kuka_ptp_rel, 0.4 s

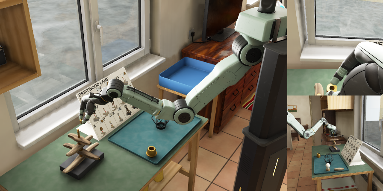R joints -62 35 86 -21 -81 67, 473 635 278, 0 47 -88, 100 0 0, 6, tips 20 38 148, 21 72 150, 8 54 76, -13 52 68. Torso joints 704. Base. Camera -765 1050 1196, 72 -45 -53, -53 -85 0

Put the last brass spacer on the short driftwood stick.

PTP_REL {A1 -0.92, A2 1.58, A3 -4.25, A4 -0.77, A5 2.20, A6 1.76}
GRIP(0.0)
